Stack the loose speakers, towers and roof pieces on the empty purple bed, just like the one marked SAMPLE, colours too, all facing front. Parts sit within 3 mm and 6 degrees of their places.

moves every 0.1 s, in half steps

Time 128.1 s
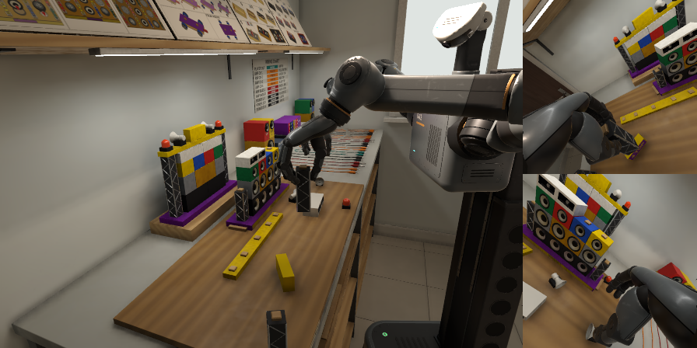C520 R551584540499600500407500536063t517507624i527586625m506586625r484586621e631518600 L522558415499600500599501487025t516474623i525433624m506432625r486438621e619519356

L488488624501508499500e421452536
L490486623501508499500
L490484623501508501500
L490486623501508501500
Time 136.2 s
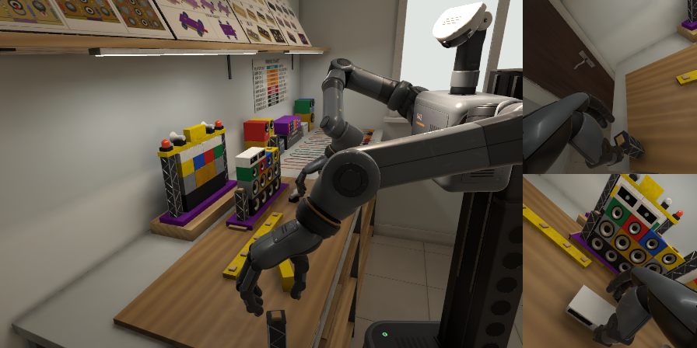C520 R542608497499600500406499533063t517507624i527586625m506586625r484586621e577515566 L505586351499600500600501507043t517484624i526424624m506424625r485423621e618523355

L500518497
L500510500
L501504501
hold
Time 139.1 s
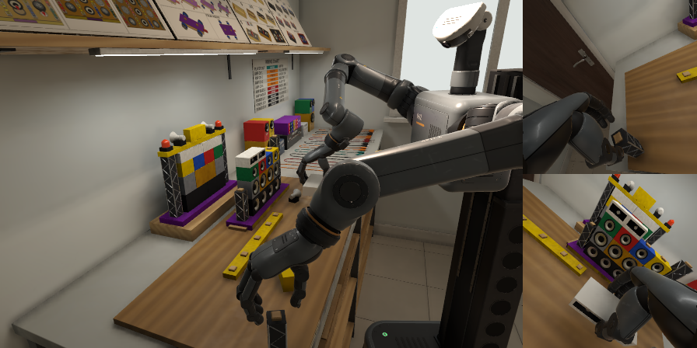C520 R542595497499600500405499532045t517514624i526575625m506575625r485575621e581511569 L505589351499600500600501507043t517484624i526424624m506424625r485423621e617523355

R497398503
R490398507e541464519
R476400515499502499500e539470521
R461406526e535482522
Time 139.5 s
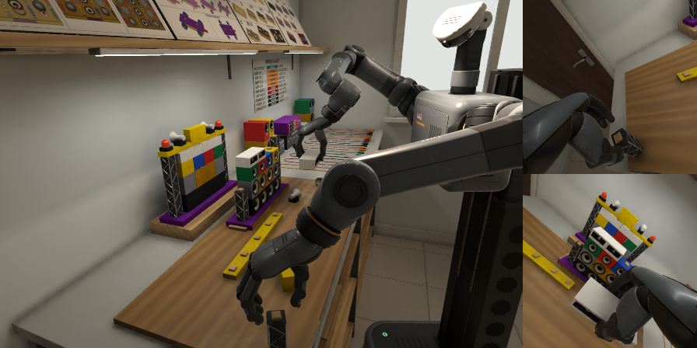C520 R539576498499600500406499533045t517514624i526575625m506575625r485575621e590504574 L505589351499600500600501507043t517484624i526424624m506424625r485423621e617523355

R441422542500502500500
R425438555500504500500 L499500501
R414454560500506500500 L499500501
R408468563500506500500
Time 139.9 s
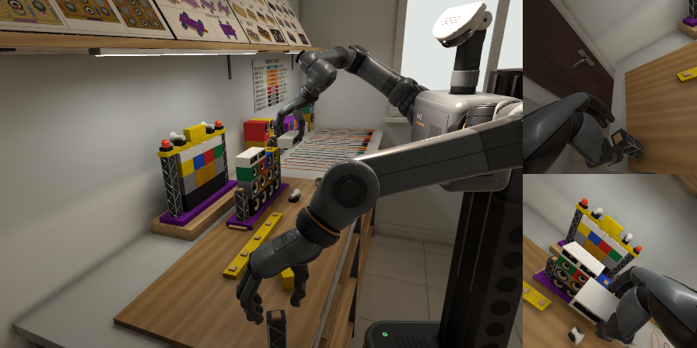C520 R521560511500600500407500536045t517514624i526575625m506575625r485575621e594504578 L505589351499600500600501507043t517484624i526424624m506424625r485423621e617523355

R411476563500504500500
R418482559501504501500
R437502546501504501500
R457524530
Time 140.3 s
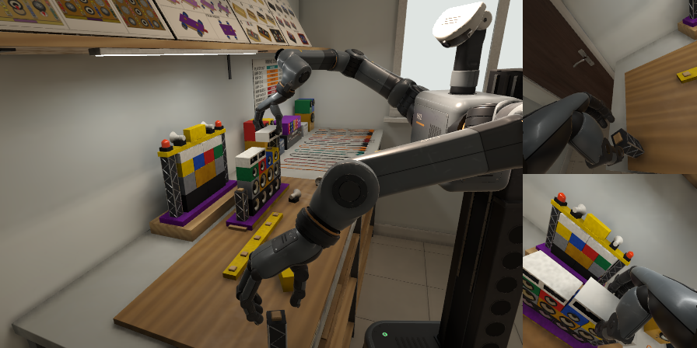C520 R505559523500600500408500539045t517514624i526575625m506575625r485575621e592507578 L505589351499600500600501507043t517484624i526424624m506424625r485423621e617523355

R478536515e493508498
R493536504
R500526500
R501516501
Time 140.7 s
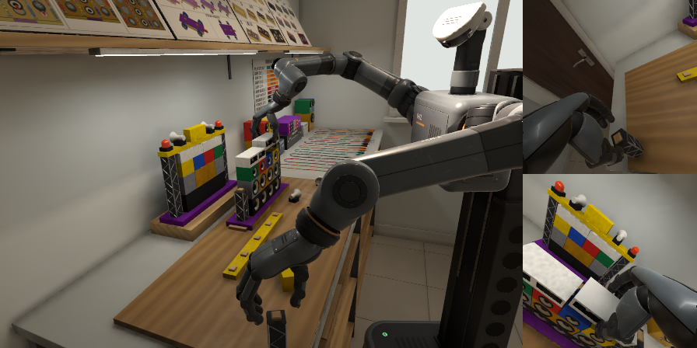C520 R503565524500600500408500539045t517514624i526575625m506575625r485575621e590509578 L505589351499600500600501507043t517484624i526424624m506424625r485423621e617523355

R501508501
R500504500
hold
hold
hold
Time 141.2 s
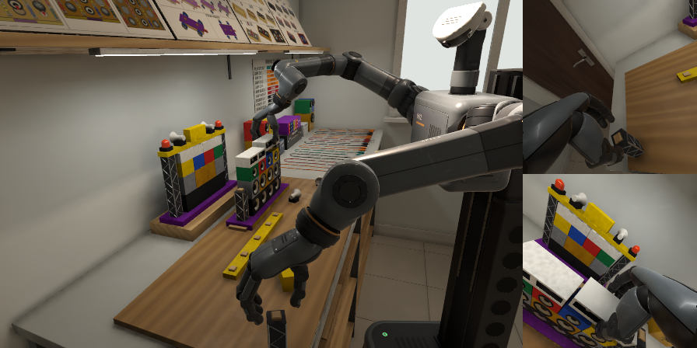C520 R503566524500600500408500539045t517514624i526575625m506575625r485575621e590509578 L505589351499600500600501507043t517484624i526424624m506424625r485423621e617523355

R500502497499500501500 L500514500500502500500
R499504496499498501500 L499528499500504500500
R499504496499496501500 L499538499
R499506496 L500542500t500496500i500502500m500503500r500504500
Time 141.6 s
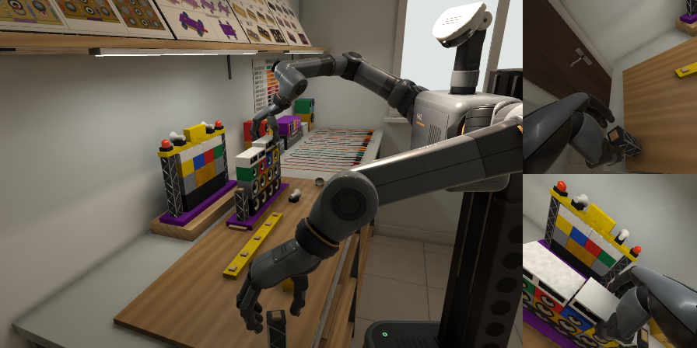C520 R503567523499600499407499537045t517514624i526575625m506575625r485575621e590510578 L504594350499600500600501506043t517484624i526424624m506424625r485423621e615523355

R500510500 L501538501t500494500i500504500m500505500r501506499
R500512500 L500530500i500504500m500505500
R500512500 L500516500t500495500i500504500m500505500r501506500
R500512500 Lt500496500i500504500m500505500
